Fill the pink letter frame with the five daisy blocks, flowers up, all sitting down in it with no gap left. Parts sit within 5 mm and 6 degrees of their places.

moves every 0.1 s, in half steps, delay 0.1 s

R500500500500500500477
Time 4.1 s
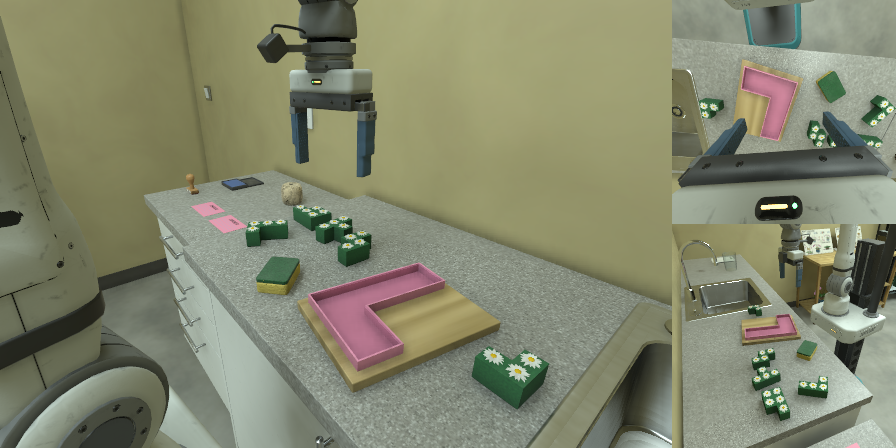C524 R496532371500600500426500567110e445458295

R510508493
R530522481500502500500
R550538468500504500500
R564550458500506500500
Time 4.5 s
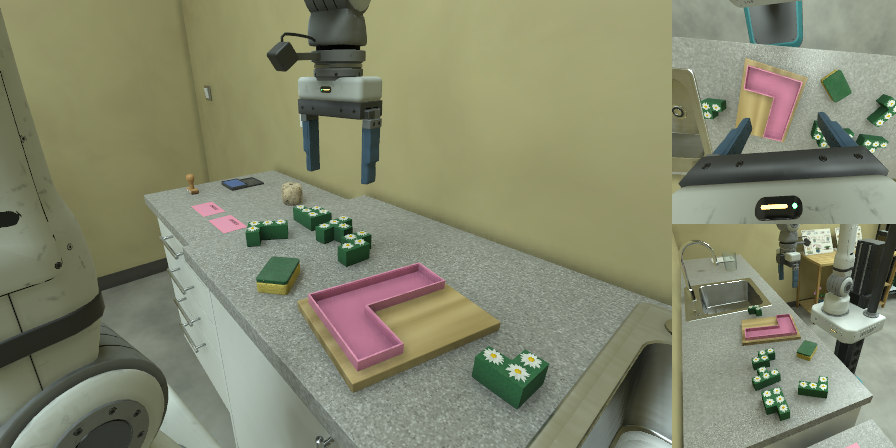C524 R501535369500600500427500568091e445458296

R571554453500508500500
R574554452500508500500
R574556452501508498500
R574556452499508498500
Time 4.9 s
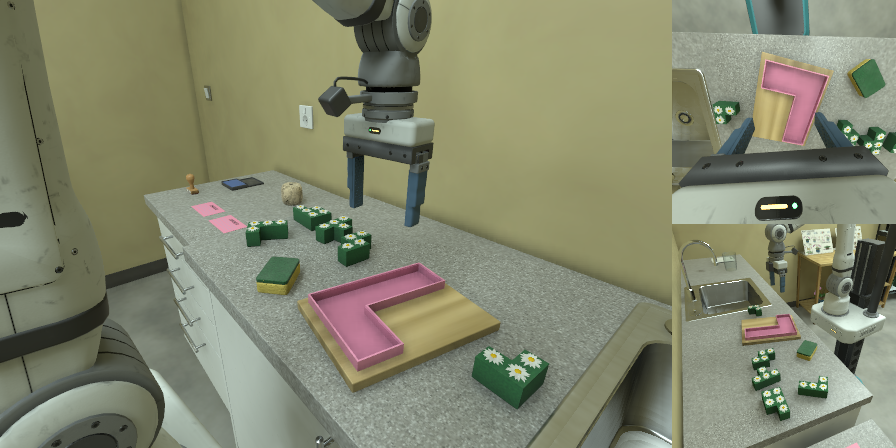C524 R516547358499600500431499572087e450458299

R574556452498508499500
R575556454500508500500
R575556454501508498500
R574554452499508498500
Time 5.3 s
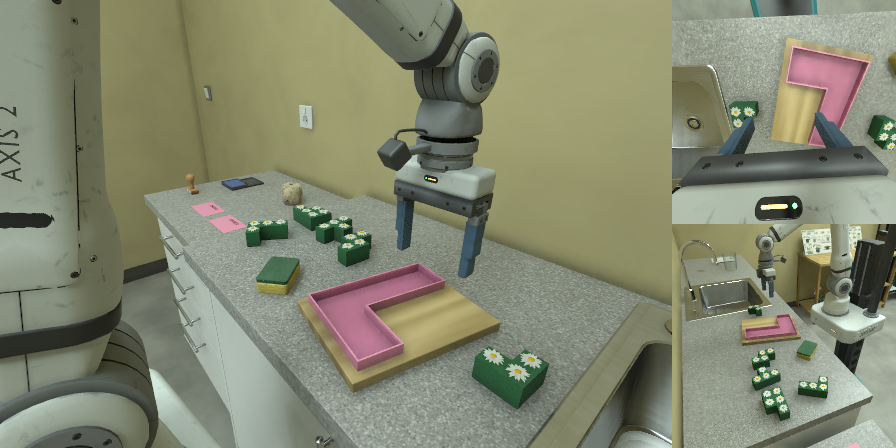C524 R532560348499600501435499576087e460459304

R573556454499508498500
R572560456501508498500
R561562461500506500500
R548562468498504499500
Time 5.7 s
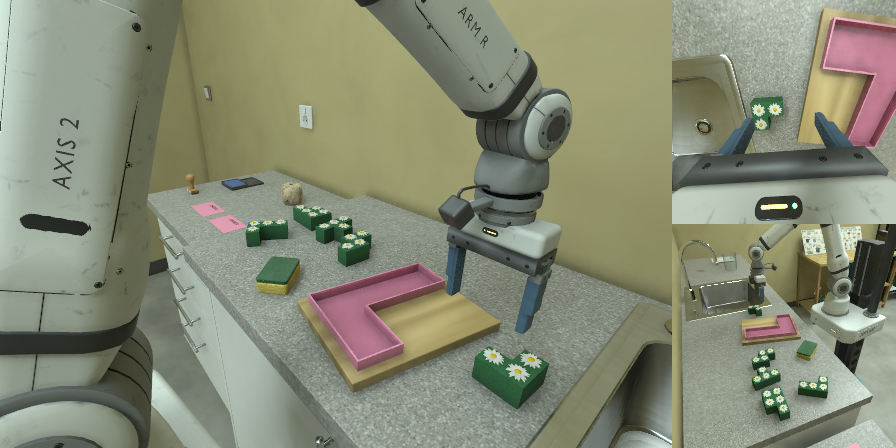C524 R548572338500600501440499580087e473463307

R533552478499504498500
R517536490
R505520497
hold
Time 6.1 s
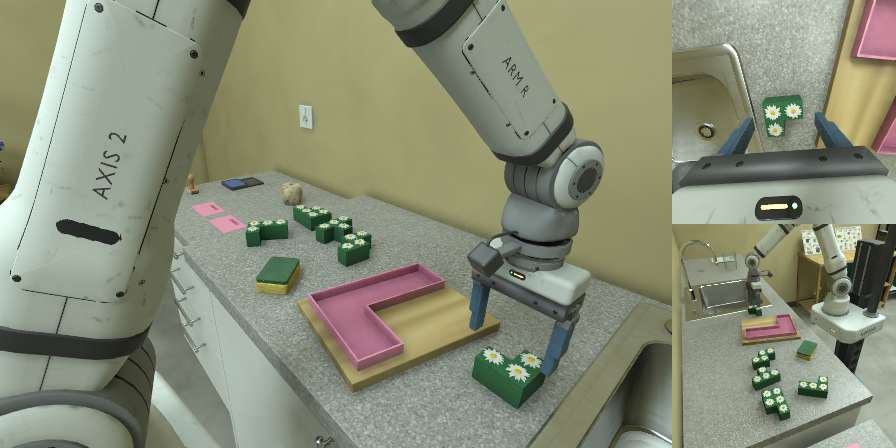C524 R554583334500600500442500581087e484467309

hold
hold
R500502500
R499516498
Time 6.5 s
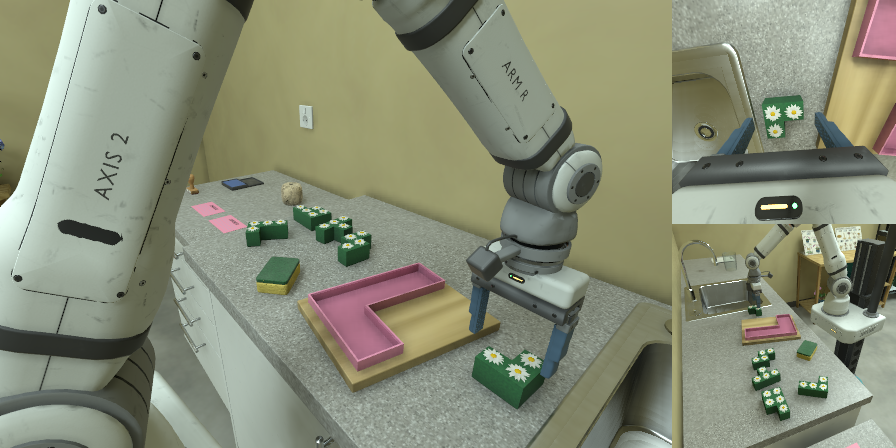C524 R554583334500600500442500581087e484467309

R499532496
R499540498
R498542499500500500489
R500532500
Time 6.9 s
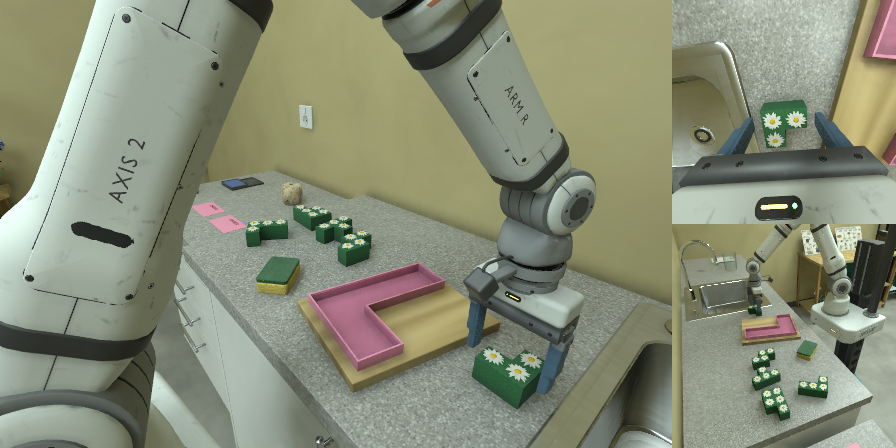C524 R553590333500600500442500581087e487469310

R500518500
R500508500
hold
hold
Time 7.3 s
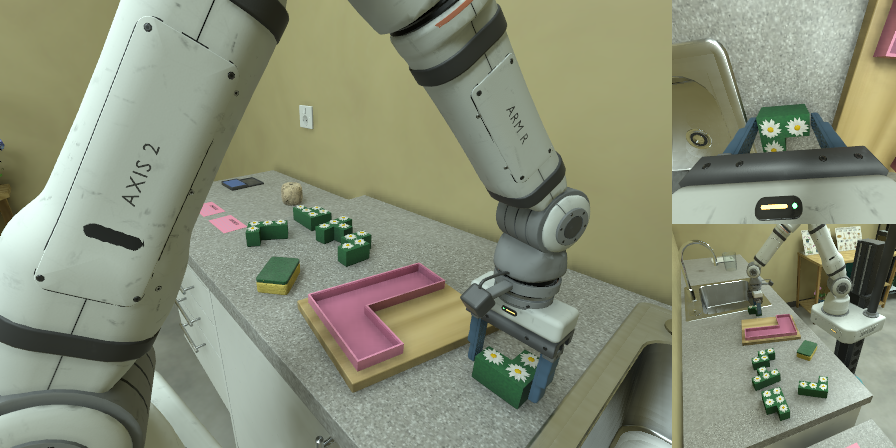C524 R553594333500600500442500581076e490470311

R500498500500500500482
hold
hold
hold
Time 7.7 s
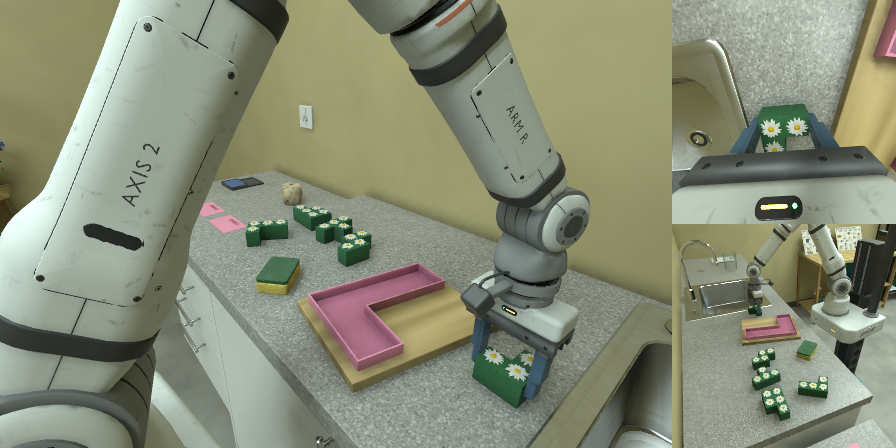C524 R553594333500600500442500581063e490470311

hold
hold
R500476500500500500496
R498448499
R487426503
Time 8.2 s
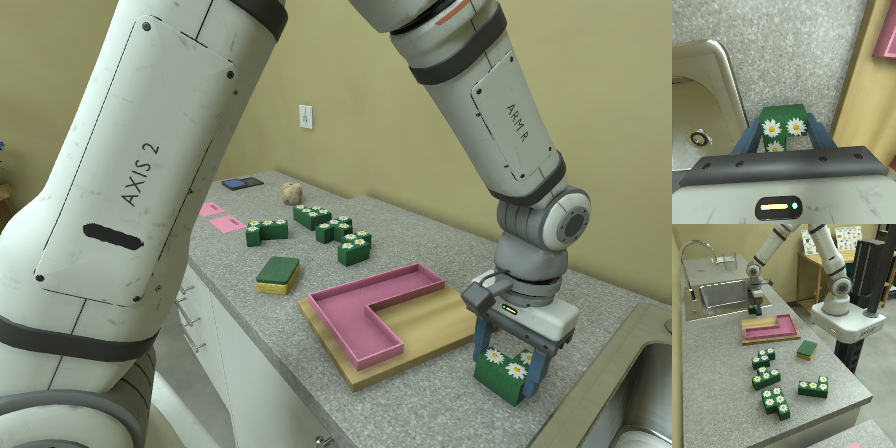C524 R553592333500600500442500581061e489469311

R471418507
R448426515500504500500
R428444521500508500500
R416468524499510502500
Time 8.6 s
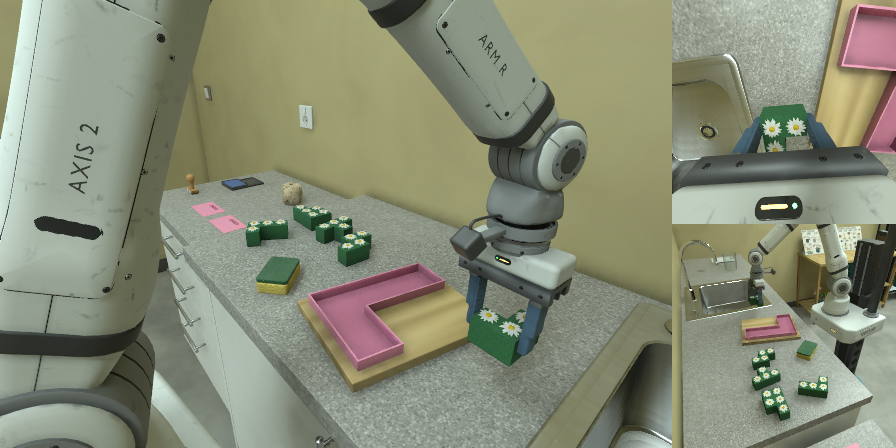C524 R547576335501600500443500582060e476463307

R410484525499510502500
R408494526499510502500
R405500528502510501500
R408510526502510501500
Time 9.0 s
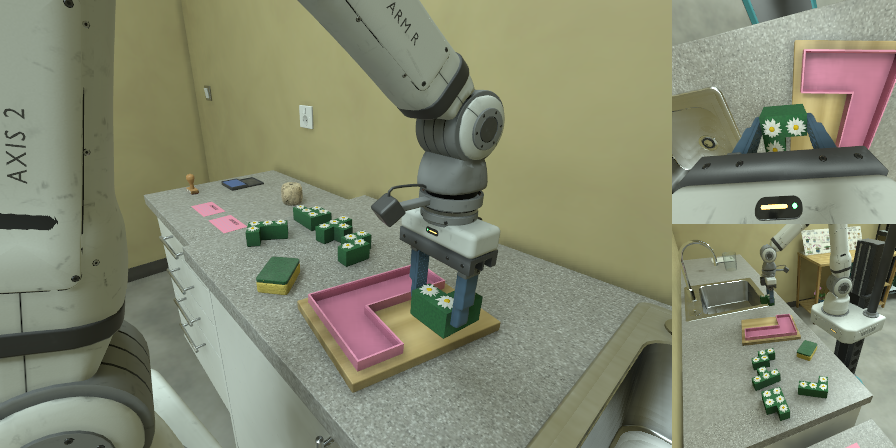C524 R528571341500600499449501586060e461459304

R412518525500510500500
R428532521499508502500
R446542516
R473540509502502501500
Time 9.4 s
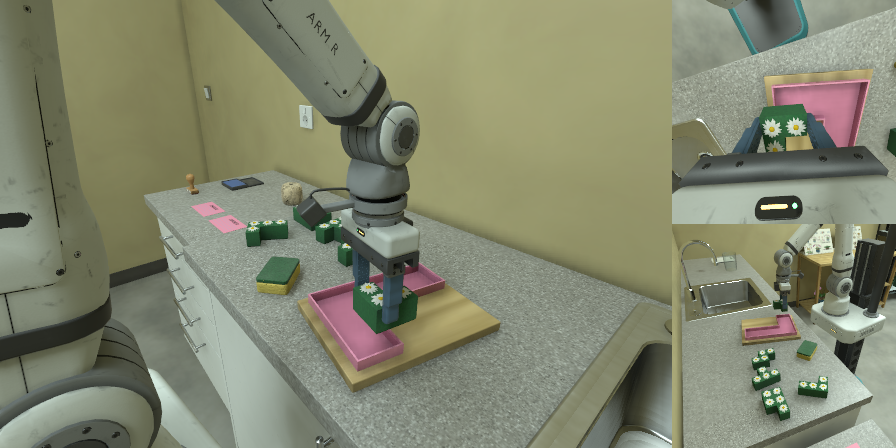C524 R509575346501600499455501589060e453458301

R491528504
R498514501
hold
hold
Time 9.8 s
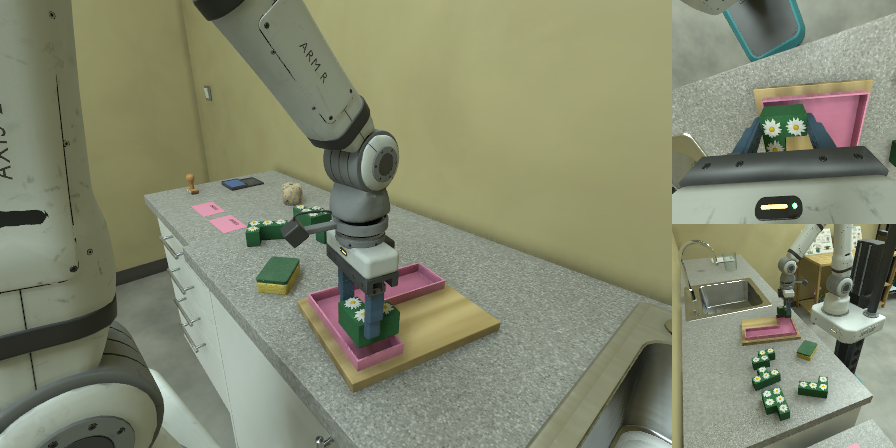C524 R505582347500600500456500590060e454458303

hold
R500508500499502502500
R499516502
R501520502
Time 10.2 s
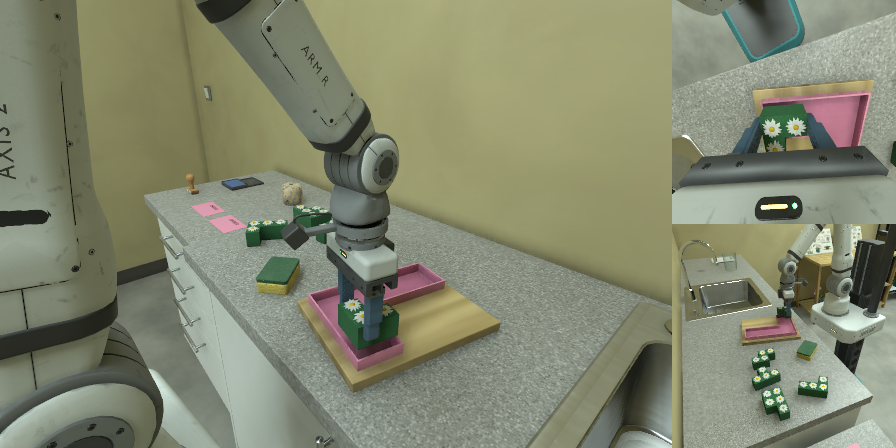C524 R505583348500600500457500590060e455459304

R499520502
R500520500
R500520500
R500514500
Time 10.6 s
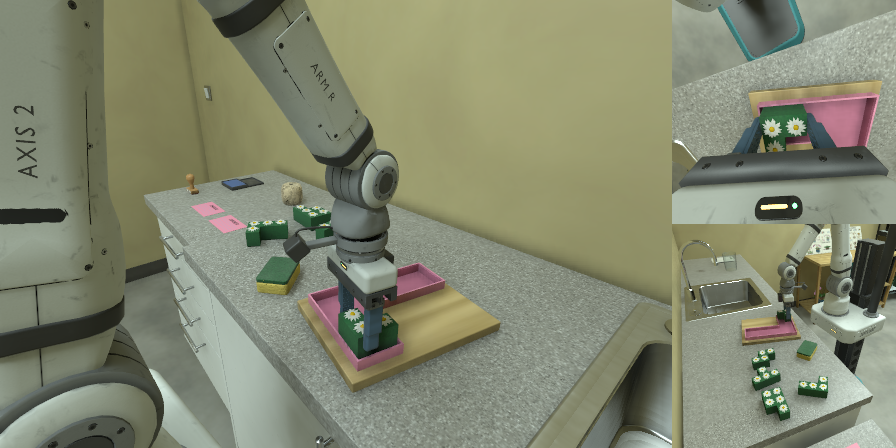C524 R505588348499600500457500590060e459459307

R500508500500500500518
hold
hold
hold
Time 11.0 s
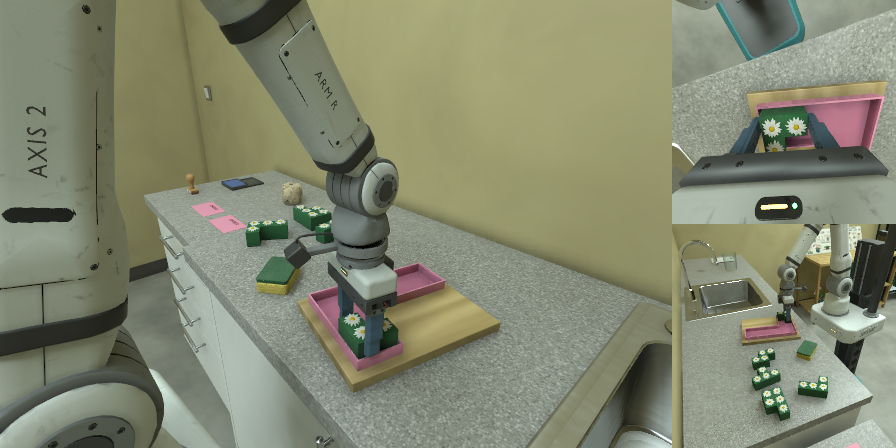C524 R505589348499600500457500590070e460460308

hold
hold
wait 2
R500472500
R498444506
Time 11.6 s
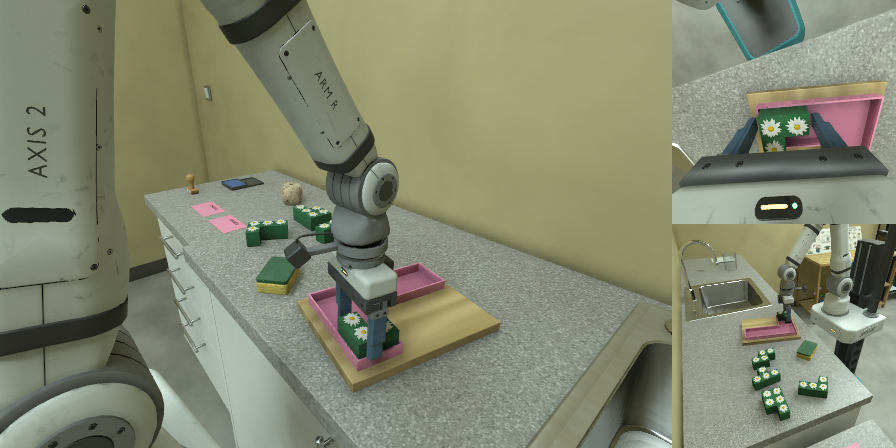C524 R505589348499600500457500590078e460460308

R496438538501498498500
R496450576500494500509
R495470600499492502500
R495488607500490500500
